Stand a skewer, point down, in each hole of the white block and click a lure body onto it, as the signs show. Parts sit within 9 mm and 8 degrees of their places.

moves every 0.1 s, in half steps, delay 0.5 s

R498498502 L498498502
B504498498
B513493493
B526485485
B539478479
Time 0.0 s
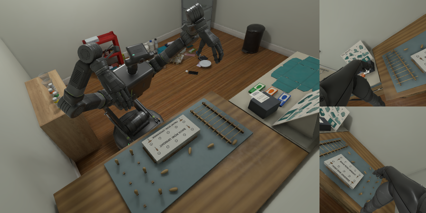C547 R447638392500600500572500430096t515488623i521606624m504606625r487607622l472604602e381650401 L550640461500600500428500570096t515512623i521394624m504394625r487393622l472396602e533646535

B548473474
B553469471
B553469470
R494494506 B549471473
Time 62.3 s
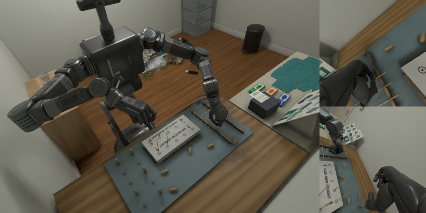C547 R472647363524594477593471478019t516523606i517570607m506544574r490540566l479539559e363623362 L555709407485598510442483580000t518461606i519448607m506457571r490460562l479461557e546662502

L461452483474498530500
L461456485474498532500
L461458483474496530500m500500499r500499499l500499499
L459464483472496530500e491514517
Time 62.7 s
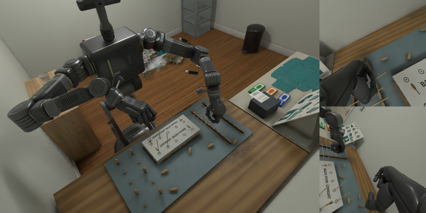C547 R472647363524594477593471478019t516523606i517570607m506544574r490540566l479539559e363623362 L547699404465593492443486581000t518461606i519448608m506457567r491460559l479460554e546663506

L459468483472498530500
L461474485472498530500
L461482485474496530500
L459486483474496530500
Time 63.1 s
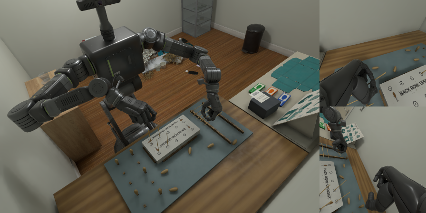C547 R472647363524594477593471478019t516523606i517570607m506544574r490540566l479539559e363623362 L538689399447581475444489582000t518461606i519448608m506456565r490459558l479459552e544666509

L459488483472496530500
L459490483472496530500
L459492483472496530500
L459492483472498530500
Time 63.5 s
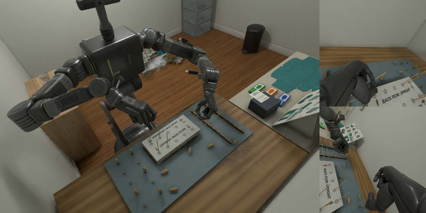C547 R473647363524594477593471478019t516523606i517570607m506544574r490540566l479539559e363623362 L530683395433562460444493583000t518461606i519448608m507456565r490458558l478459552e542670512

L458492481472498530500
L456492481474498530500
L454496477474496530500
L450504472476496528500
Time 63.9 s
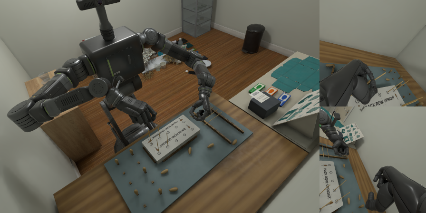C547 R472647363524594477593471478019t516523606i517570607m506544574r490540566l479539559e363623362 L521680391423538448443496582000t518461606i519448608m507456565r490458558l478459552e536679512

L452510470480496524500
L456510471481498519500
L466510476487498515500
L479506486493498509500
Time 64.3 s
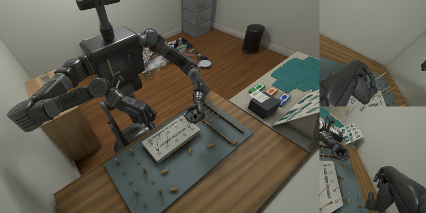C547 R472647363524594477593471478019t516523606i517570607m506544574r490540566l479539559e363623362 L513677387419511443442499582000t518461606i519448608m507456565r490458558l478459552e526690510

L490502495496500504500
L496502500
L500502502
hold
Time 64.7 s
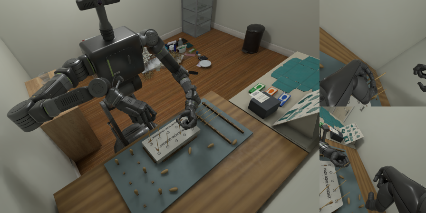C547 R472647363524594477593471478019t516523606i517570607m506544574r490540566l479539559e363623362 L504679380420490441440501580000t518461606i519448608m507456565r490458558l478459552e511701503

hold
hold
L496508498
L496514494
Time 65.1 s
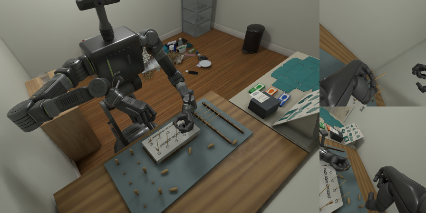C547 R472647363524594477593471478019t516523606i517570607m506544574r490540566l479539559e363623362 L502680379421486441440501580000t518461606i519448608m507456565r490458558l478459552e509702502

L496514496
L500506500
L500504502
L500504502
L500508502
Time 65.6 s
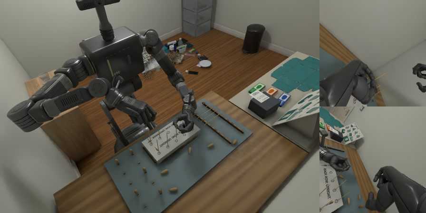C547 R472647363524594477593471478019t516523606i517570607m506544574r490540566l479539559e363623362 L501681378420486441440501580000t518461606i519448608m507456565r490458558l478459552e507703501

L500514502
L498518506498500494500
L497522510497500486500
L497524508503500482500
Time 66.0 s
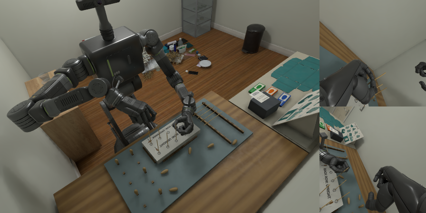C547 R472647363524594477593471478019t516523606i517570607m506544574r490540566l479539559e363623362 L501683378421486441440501580000t518461606i519448608m507456565r490458558l478459552e506703500

L500522504509500483500
L502514502509500487500
hold
hold
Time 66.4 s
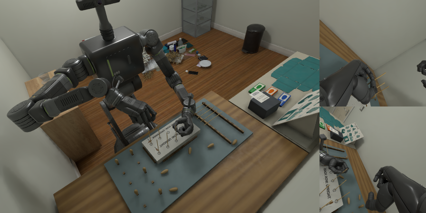C547 R472647363524594477593471478019t516523606i517570607m506544574r490540566l479539559e363623362 L501686378420488441440503580000t518461606i519448608m507456565r490458558l478459552e503705501

hold
Lt499497499r500499500
L502498504t500499500i500501500r500499500
Lt500501500i500499500r500501500
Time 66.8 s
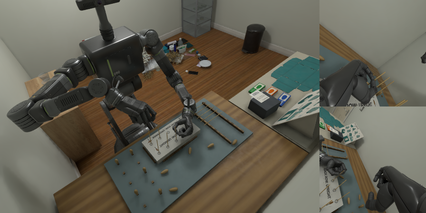C547 R472647363524594477593471478019t516523606i517570607m506544574r490540566l479539559e363623362 L501691379419498441441506580000t518461606i519448608m507456565r490458558l478459552e507703502

L507496508t500502500r500501500
L526490522506500496500t500503500i500497500
L547484537511502489500t500506500i499492500m500500502r500500502l500501502e563466537
L559484544519502481500t499510500i498487500r500501504l501502503
L557492544522502474500t500508500m500501507l501502505
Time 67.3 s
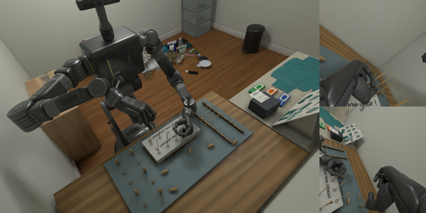C547 R472647363524594477593471478019t516523606i517570607m506544574r490540566l479539559e363623362 L501691379419499441441506580000t518461606i519448608m507456565r490458558l478459552e507703502

L551498538526502470500t500504500m500501507
L543504533528502470500m500500506r500500502l500500503
L540506529530502470500r500500502l500500503
L538508527528504470500r500500502l500500502
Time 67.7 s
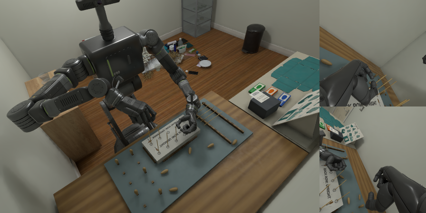C547 R472646363524594477593471478019t516523606i517570607m506544574r490540566l479539559e363623362 L509689385419508442442504581005t518468606i518440608m507456566r490459559l478460554e517697508

L538506525528504470500m500500501r500500502l500500502
L538508527528502470500r500500502
L538508527528502470500r500500502
L536508527530502470500
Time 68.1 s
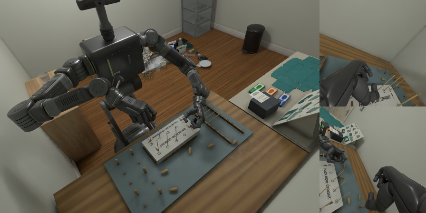C547 R472647363524594477593471478019t516523606i517570607m506544574r490540566l479539559e363623362 L519691392423536447443500582011t518472606i517434608m507457573r490460563l479461558e531685515

L536506525530504468500
L536508525528504468500
L536510525528504470500
L534510526528502470500
